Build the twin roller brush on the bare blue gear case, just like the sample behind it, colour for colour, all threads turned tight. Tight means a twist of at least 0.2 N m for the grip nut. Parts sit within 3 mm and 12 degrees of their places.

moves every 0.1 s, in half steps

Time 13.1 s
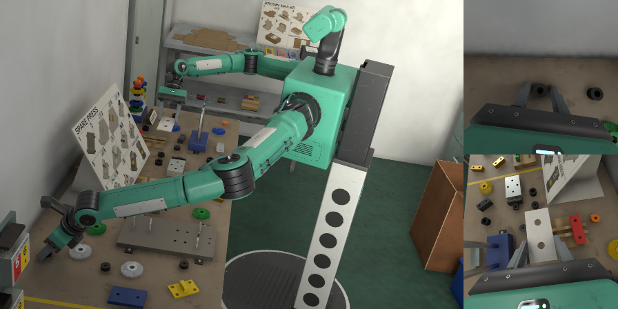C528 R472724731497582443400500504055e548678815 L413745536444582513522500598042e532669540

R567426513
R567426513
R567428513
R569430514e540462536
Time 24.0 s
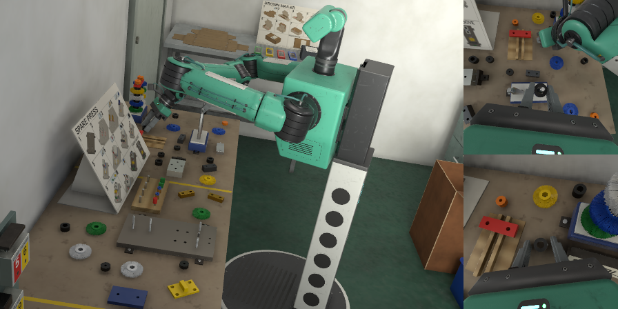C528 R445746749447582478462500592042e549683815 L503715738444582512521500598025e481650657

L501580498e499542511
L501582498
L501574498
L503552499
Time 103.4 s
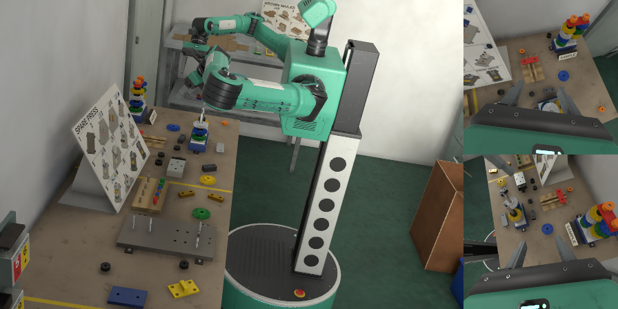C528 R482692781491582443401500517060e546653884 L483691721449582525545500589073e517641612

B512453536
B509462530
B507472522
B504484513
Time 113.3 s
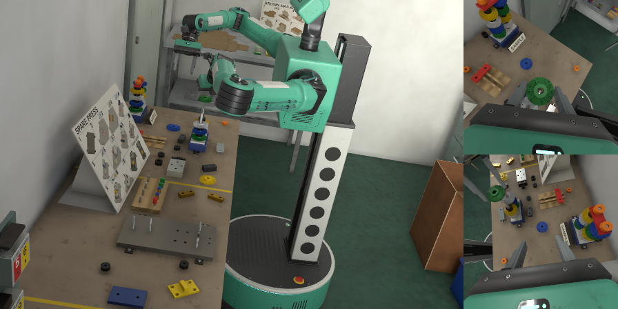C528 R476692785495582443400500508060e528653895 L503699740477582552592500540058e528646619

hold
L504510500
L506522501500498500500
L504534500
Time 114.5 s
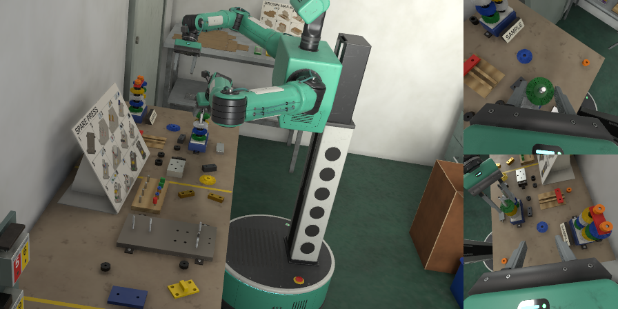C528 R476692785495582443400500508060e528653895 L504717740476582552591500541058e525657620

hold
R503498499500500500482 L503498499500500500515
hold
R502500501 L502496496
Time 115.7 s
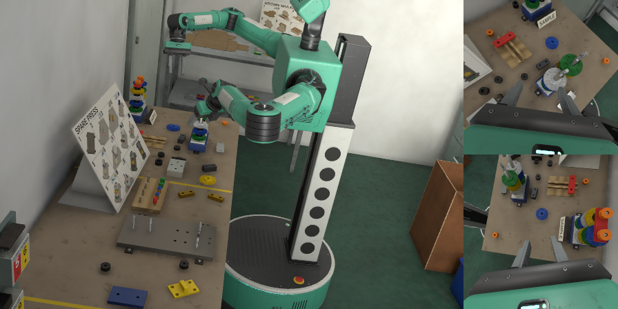C528 R468697792512590458404500472042e519653888 L501715712464582545577500564073e553658601

R476518521514468507500 L458530414499468502500
R475516523513468506500 L451534420499468502500
R475518523513468506500 L445540426498468499500
R473516522513468509500 L442544433498468499500
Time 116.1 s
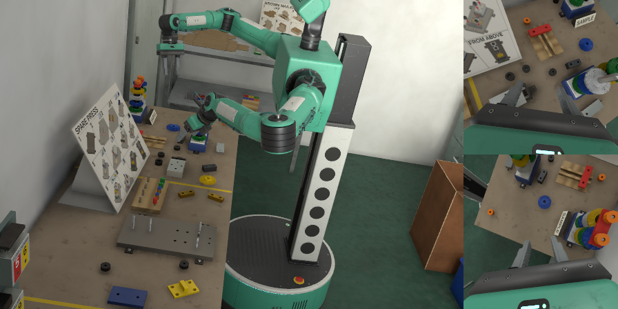C528 R462701797517594471414500449042e515653883 L490723694454582534559500580073e562662597

R473516522513468509500 L439548438499470502500
R475516523513468509500 L440546446499472502500
R473516522511468510500 L453536456500478500500
R473516522510468512500 L468526471500484500500e485500504
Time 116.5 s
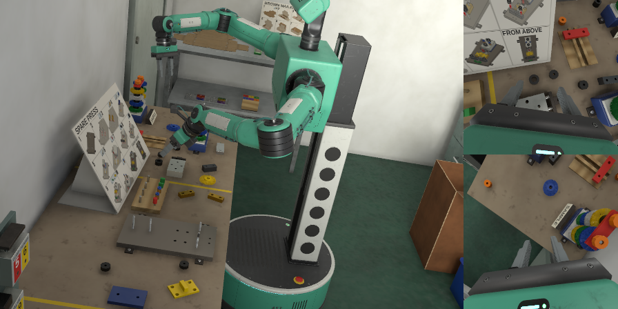C528 R456705802517597484429500430042e511653878 L477733682448582524542499591073e561665597

R473514522510468512500 L483512485499492502500e486498506
R473514522509468513500
R472514520507466513500 L502498501
R472514520507466513500
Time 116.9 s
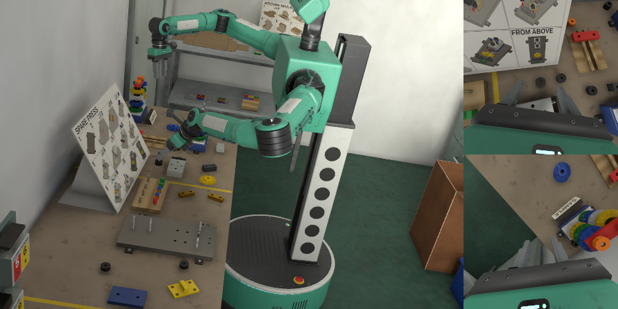C528 R450709806511599494449500414042e509654876 L474735680447582522539500592073e560665598

R471514522506468514500
R470514521506468514500e497500496
R470514521505468516500e497496496
R471516519504468515500e500502500
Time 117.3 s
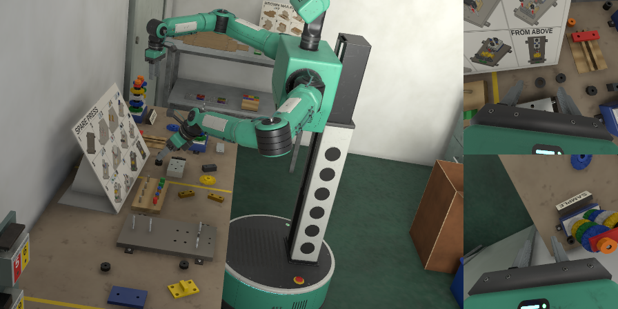C528 R443712811501600500472500404042e509654876 L474735680447582522539500592073e560664598

R467520517502468514500
R460526513502472514500
R451546505502478510500
R440564495502486505500
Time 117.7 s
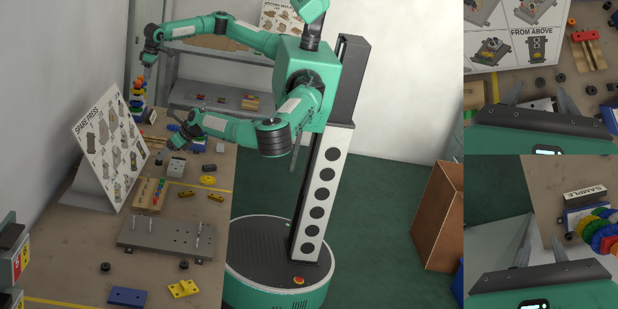C528 R433719813492600501493500400042e507657874 L475735680447582522539500592073e560665598

R435572488500494504500
R436574484
R448562488
R462542490
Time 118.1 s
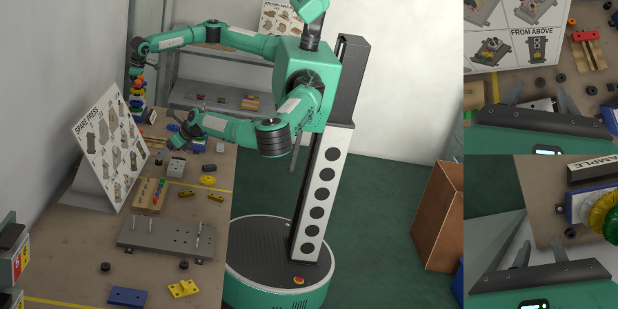C528 R420735810491600501496500400042e501666863 L474735680447582522539500592073e560665598

R482520496
hold
hold
hold
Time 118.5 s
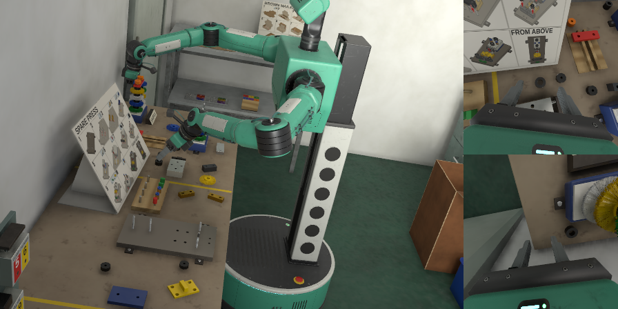C528 R417738810490600501496500400042e499667861 L474735680447582522539500592073e560665598

hold
hold
hold
R501496503 L503498504
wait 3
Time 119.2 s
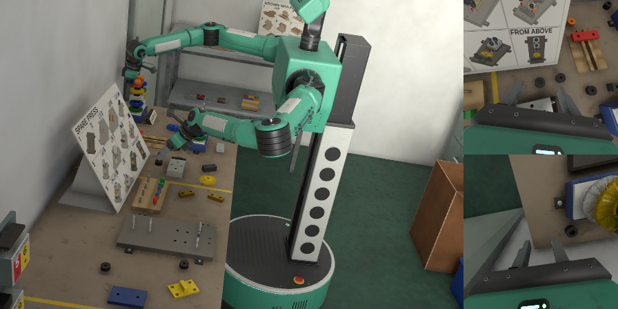C528 R417737810490600501496500400042e499667861 L475735680447582522539500592073e560665598

R502498501500500500540 L502498501500500500469
R502498501500500500540
R502498501500500500540
R502498501500500500536
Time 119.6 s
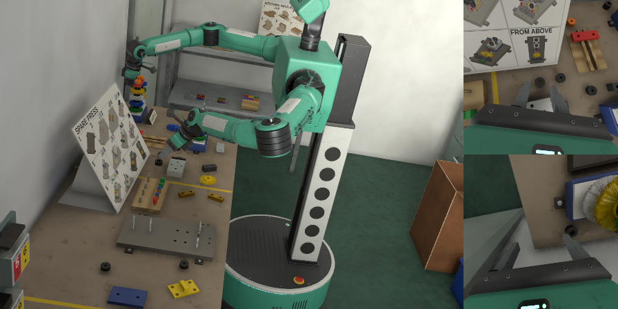C528 R417737810490600501496500400103e499667861 L475735680447582522539500592042e560665598

hold
hold
R501502494 L495508502500498500500
R497508479 L483528507500492500500
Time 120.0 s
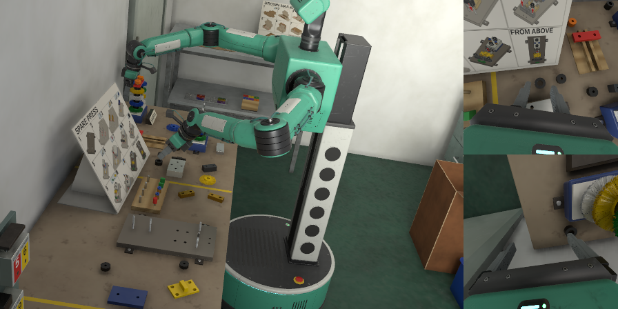C528 R417738809490600501496500400110e499667860 L473737680447582522537500593042e559665598

R493516465500498500500 L478542509500492500500
R491520460 L478542509500494500500
R496520467500498500500 L486528506
R501520480 L496510504
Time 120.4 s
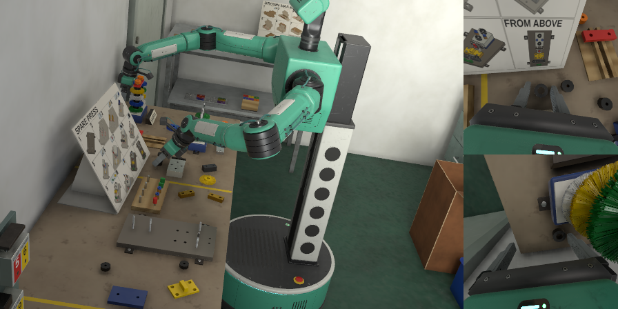C528 R415743801491600501497501400110e496670853 L469745682446582520534500594042e552669601

R501520494
R501520498
R502516501
hold
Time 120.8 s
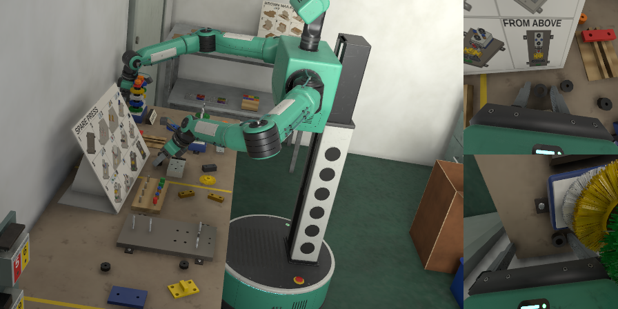C528 R415747800491600501497500400110e496672852 L469745682446582520534500594042e552669601

L502498501
hold
R502498501
L502498501500500500460
L502498501500500500460
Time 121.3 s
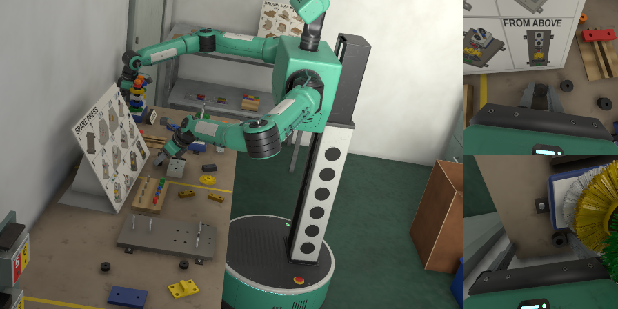C528 R415747800490600501497500400110e496672852 L469745682446582520534500594026e552669601

L502498501499500502473
hold
L503486504
L503462504
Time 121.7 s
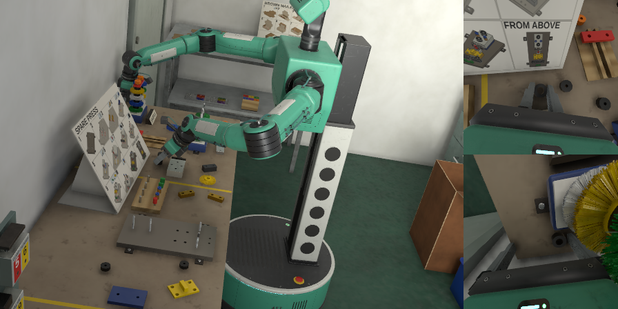C528 R415747800490600501497500400110e496672852 L469743682446582519534500594026e553669601

L513440515500508500500
L527428536501518498500e501466498
L539424553500528500500
L545424563498532499500
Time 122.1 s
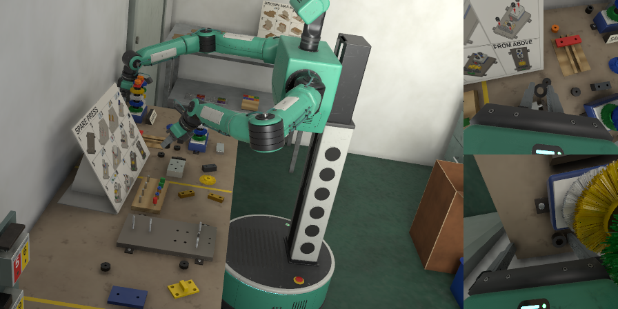C528 R415747800490600501497500400110e496672852 L475727690449582527548500588026e554663600

L547428566500534500500
L548428569500534500500
L547428566501534498500
L549428567501534498500e478466513
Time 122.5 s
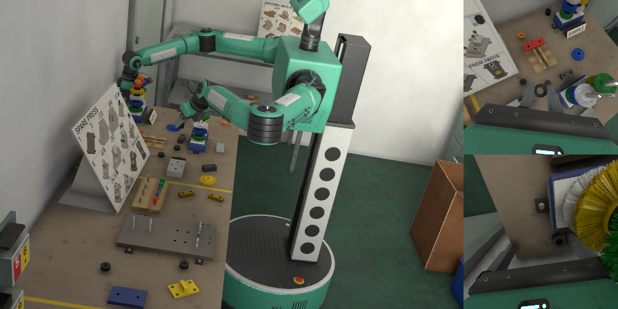C528 R415747800490600501497500400110e496672852 L486712705458582539569500573026e552657601

L550434565500534500500e474468516
L550444565500536500500e471474519
L551456568502536501500e467478522
L552466566502534501500e464482522
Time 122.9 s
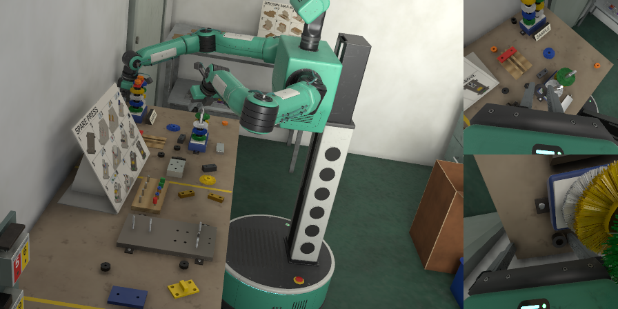C528 R415747800490600501497500400110e496672852 L497701719470582549585501552026e547651604

L545476558501530498500e464484522
L534488544501524498500
L522496529500516500500
L512498513
